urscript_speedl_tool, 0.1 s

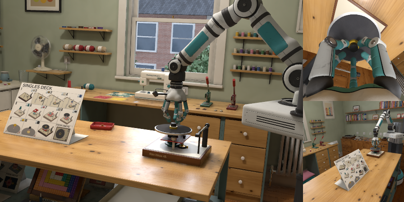R 127 363 1593, 0 100 0, 75 0 66, 46, tips 0 -31 147, 29 -10 147, 18 25 147, -18 25 146, -29 -9 146. Base. Camera 538, 1 17 98, 100 -5 0

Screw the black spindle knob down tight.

speedl(in_tool([-0.120, 0.026, -0.150, 0.00, 0.00, 0.00]), a=5)
rq_move(149)
set_thumb([0.000, -0.037, 0.000])
set_index([0.032, -0.007, 0.000])
set_middle([0.022, 0.028, 0.000])
set_ring([-0.022, 0.037, 0.000])
set_little([-0.029, -0.016, -0.001])
set_base([0.000, 0.000, 0.00])
